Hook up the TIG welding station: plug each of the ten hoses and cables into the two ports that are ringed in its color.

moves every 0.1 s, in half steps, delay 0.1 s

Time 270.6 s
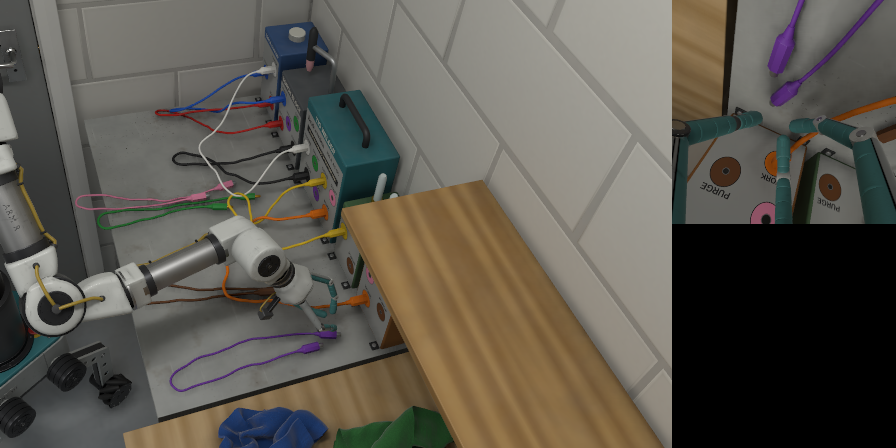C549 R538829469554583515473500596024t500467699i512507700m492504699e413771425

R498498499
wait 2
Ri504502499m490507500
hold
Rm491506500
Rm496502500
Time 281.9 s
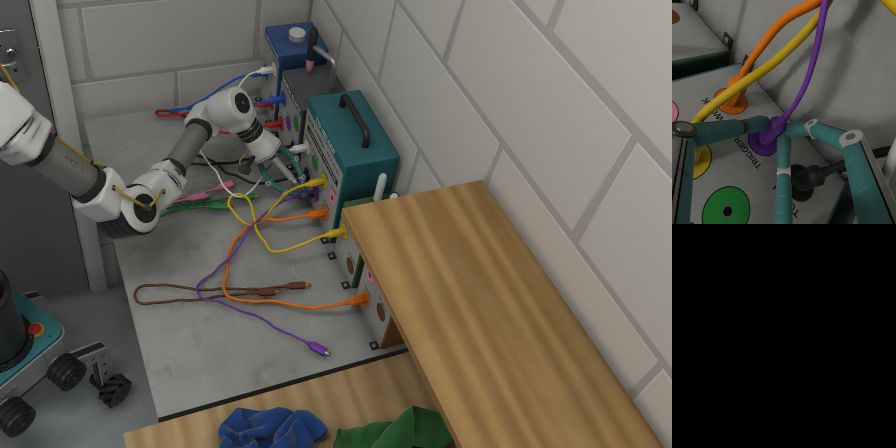C549 R520831558562577489462542583008t500476698i504502700m497502700e432778486

Rt500531488i458476472m541476472
R504496501
Rm541476473
Rt500531489
R504496501t500536486i452473466m547473466
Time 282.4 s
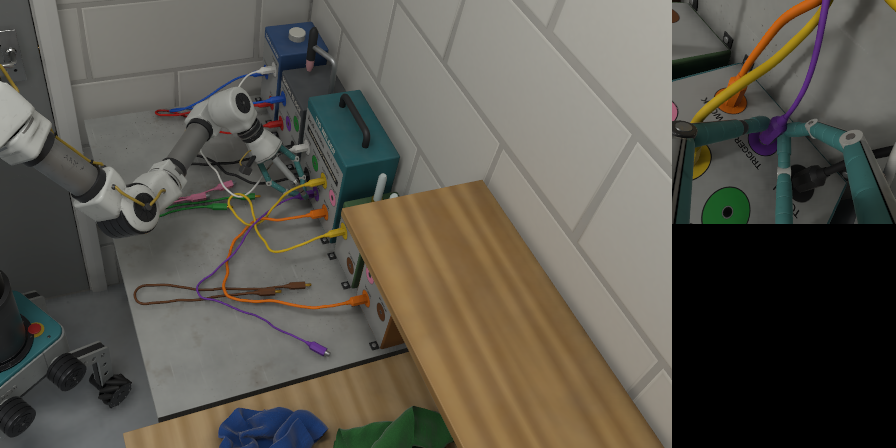C549 R521831558562577489462542583007t500477697i504502700m497502699e432778486

R508496502t500544480i445469456m554469456
R513494506t500545480i444468455m555468455
R516494509i444468454
R517494512t500544480m555467454
R521494513
R521494513
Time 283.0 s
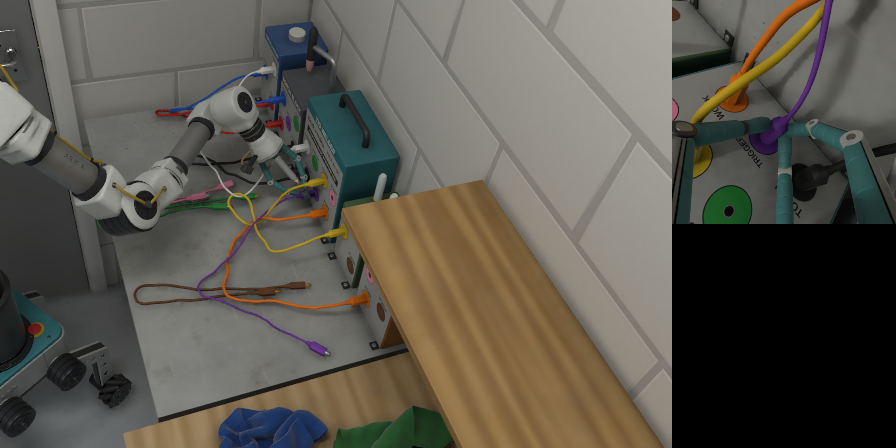C549 R522831558562577489463542583007t500478696i504502700m498503699e433778487

R520494510
R514494510m554467455
R514494510
hold
hold
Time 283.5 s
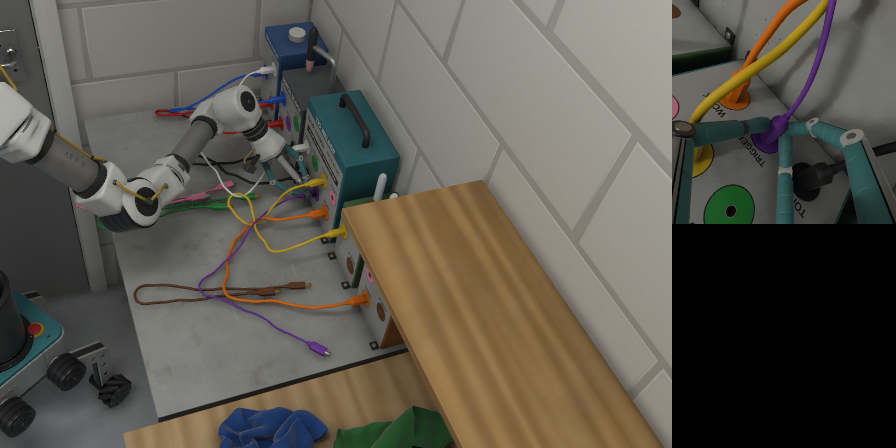C549 R523831559562578488463542583007t500478696i505502700m499502699e433777489

R505494506
R497496503
R491496502
R487498500
hold
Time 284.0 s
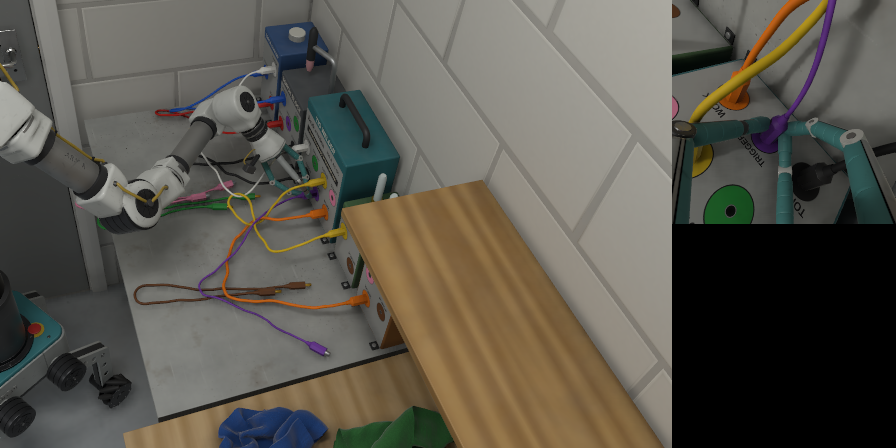C549 R523831559562577489463542583007t500478696i505502700m499502699e433777488

hold
hold
hold
Rt500489501i500501499m496501500
Rt500483500i503503500m494502501
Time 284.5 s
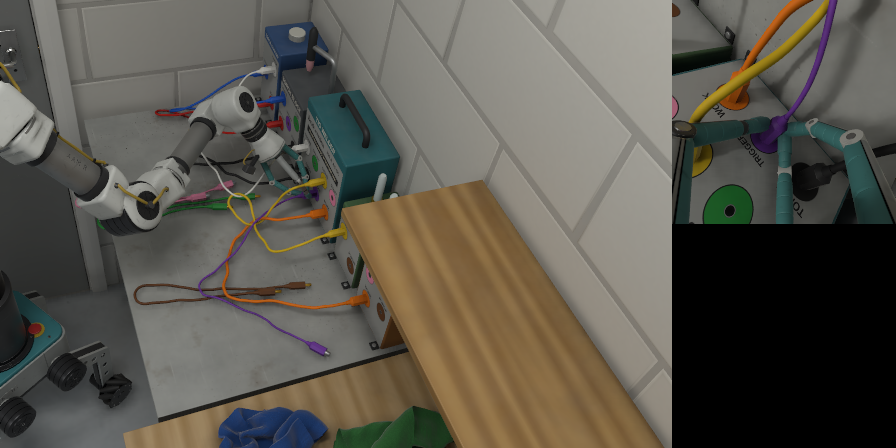C549 R523831559562577489462542582007t500477696i504502700m498502699e433777487

R492496500t500480500m494503500
Rt500487500m493506500
Rt500502500m492508500
Rt500507500m491510501
Rt500507500m491510502
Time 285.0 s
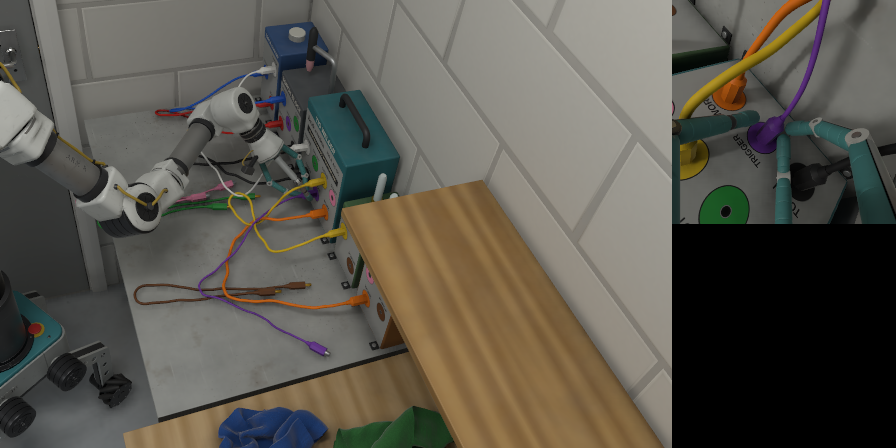C549 R522831559562578490461542582021t500466697i507504700m493505699e432778486

Rm493507503
Rm495502503
Rm499497502
Rm503491500
Rm507489497
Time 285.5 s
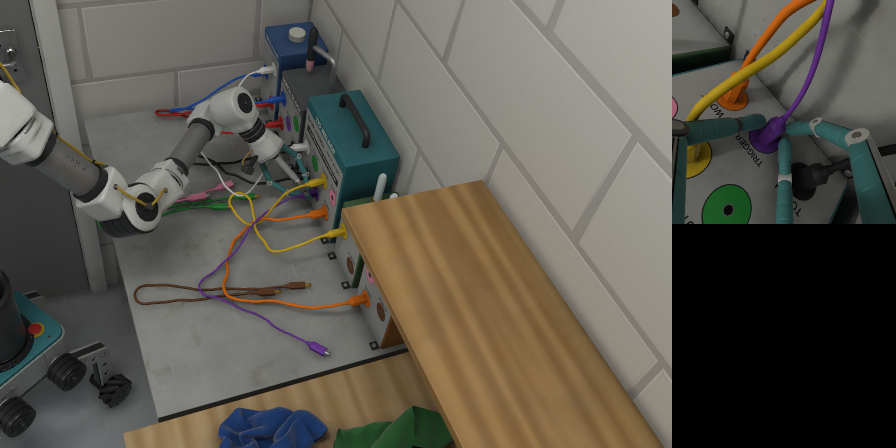C549 R522831559563577490461542582021t500471696i507505700m489507702e432778486

Rm509490495
Rm509495494
Rm507500495
R496496499m503505497
R488480505m498510500
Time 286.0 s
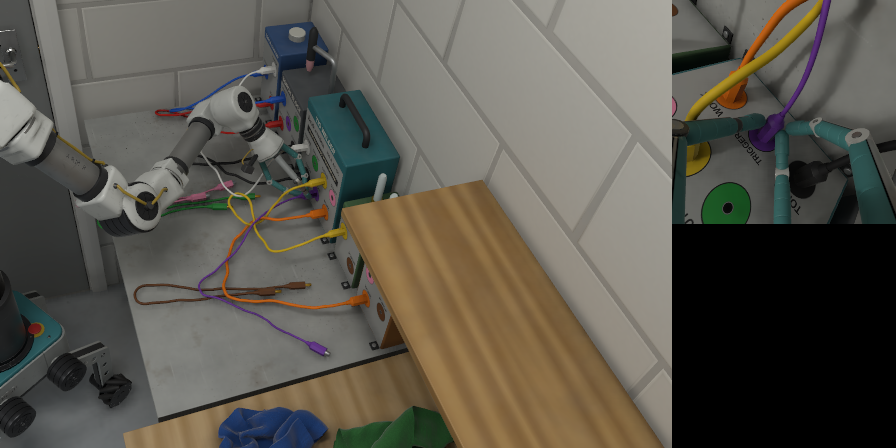C549 R522830559562578490462542582014t500471697i508505700m498500696e432778487

R476464511m493513503
R474464511m487514507
R496496499500500500500m487512507
R502510499m487510506
Rm493504503
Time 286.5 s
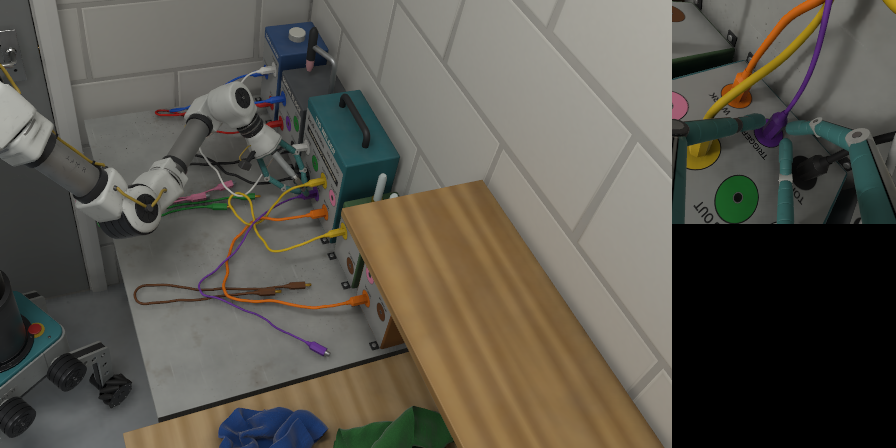C549 R520828558562578490462541583024t500471697i508505700m487510703e432778486

Rm502496499
Rm505495497
Rm504497498
R484492499500498500500m501499499
R464478493502498501500m501499500
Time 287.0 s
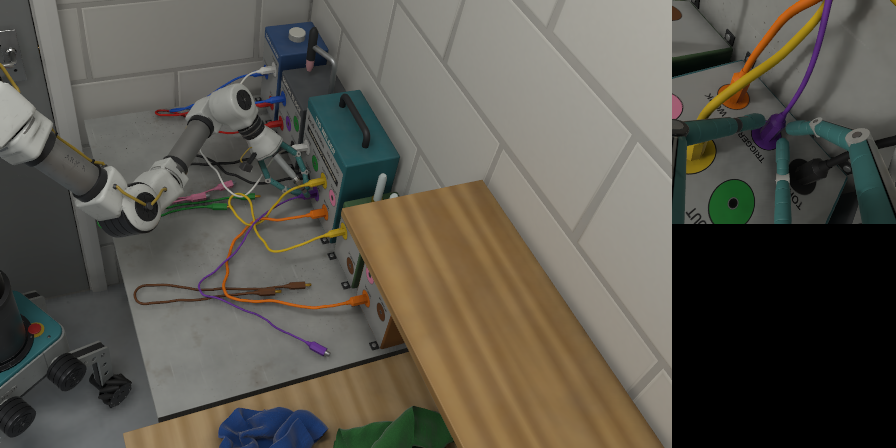C549 R520829559562578490462541583022t500471697i508505700m487505702e432778486

R434460489506496502500m501499500
R407444482510496503500m501498499
R393428480511496503500t500498501m501498499
R391414482513496506500t500496502
R400396491515496507500t500495502
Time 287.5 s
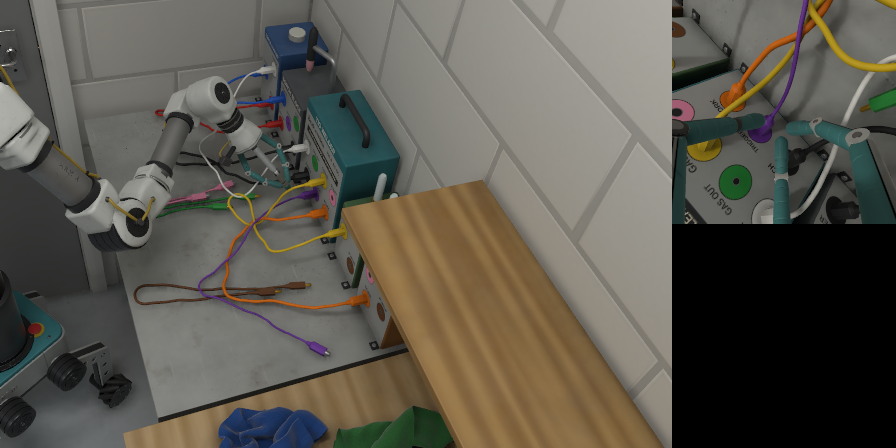C549 R506820557561579496459536584021t500470697i508505700m489503701e429780479

R412384501515496507500
R419378513515496507500t500498501
R419382526515496507500
R407408539517496507500
R394446547519494508500
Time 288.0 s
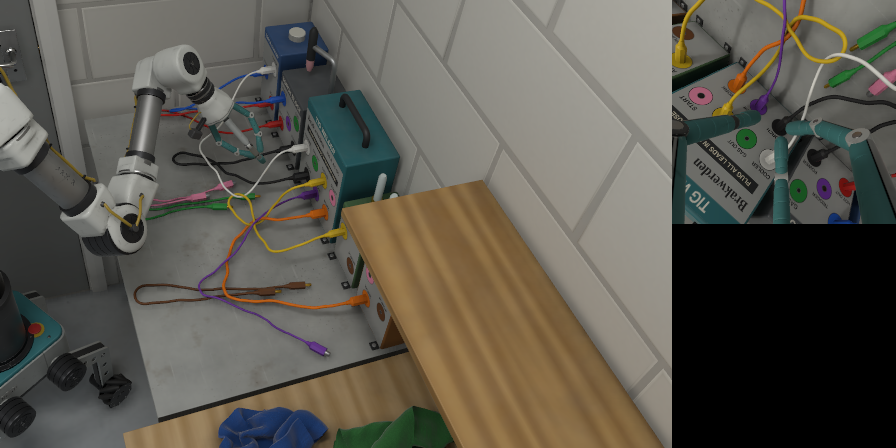C549 R489799559557582506455525586024t500465699i508505700m489503701e427782477

R394500547519494508500
R406552543519494508500
R423594533516496509500
R438618525517496507500
R448628520515496507500
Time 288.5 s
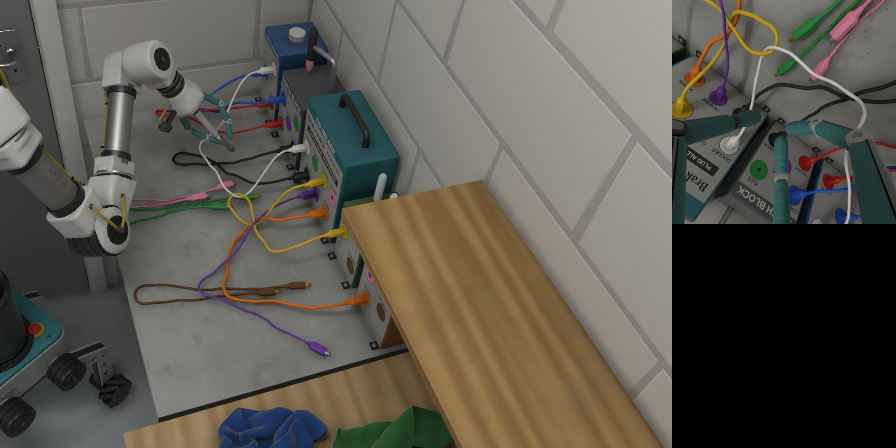C549 R471804568552583518451512586024t500465699i508505700m489503701e418787479

R456628516515496507500
R465612512513496506500
R472590508511496503500
R479560506
hold
